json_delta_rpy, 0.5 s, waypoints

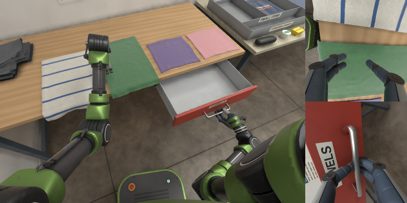R 454 -459 691, 84 21 -50, -48 -12 -87, 0, tips 0 -4 142, 12 0 144, -12 1 144. L 716 155 890, 13 4 -99, 96 25 13, 45, tips 0 32 145, 12 -31 146, -12 -30 147. Base. Head -8 58. Camera 102 -10 1468, 52 -7 -85, -14 -99 0

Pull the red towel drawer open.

{"right": {"position": {"x": -16.1, "y": -5.0, "z": 0.1}, "rotation": {"roll": -0.5, "pitch": 0.6, "yaw": 0.4}, "thumb": {"thumb_x": 0.0, "thumb_y": 17.2, "thumb_z": -10.4}, "index": {"index_x": 0.0, "index_y": -14.2, "index_z": -8.4}, "middle": {"middle_x": 0.0, "middle_y": -11.4, "middle_z": -5.9}}, "left": {"position": {"x": 0.0, "y": -0.3, "z": 0.1}, "rotation": {"roll": 0.2, "pitch": 0.0, "yaw": -0.2}, "thumb": {"thumb_x": 0.0, "thumb_y": -0.5, "thumb_z": 0.8}, "index": {"index_x": 0.0, "index_y": -0.2, "index_z": 0.0}, "middle": {"middle_x": 0.0, "middle_y": -0.3, "middle_z": 0.1}}, "base": {"forward": 0.3, "left": 0.1, "turn_left": 0.0}}
